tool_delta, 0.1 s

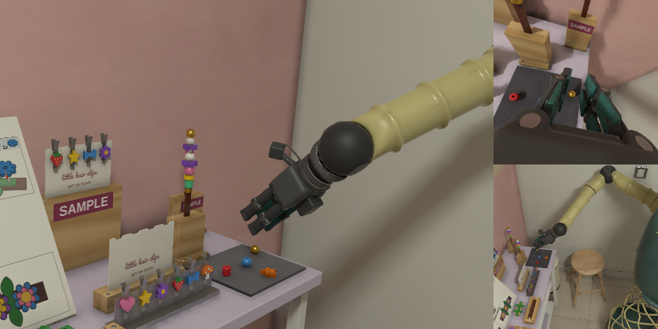R 54 354 1057, -52 71 48, 68 0 74, 26. Camera 435, 2 24 97, 100 -8 0

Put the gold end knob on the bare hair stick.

R494503520500500500500
